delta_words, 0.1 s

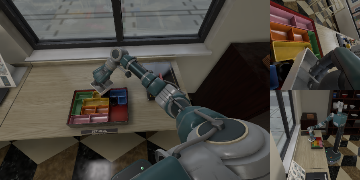R -197 596 443, -29 94 19, -71 -8 -70, 0, tips 15 38 124, 24 51 125, 6 53 125, -10 43 56, -22 42 51. Base. Head -29 56. Camera 701, 0 83 56, 100 0 0

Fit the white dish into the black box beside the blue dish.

R right 18 up 9 near 26 cw 7t502517493i497491496m500492496r500500500l500500500
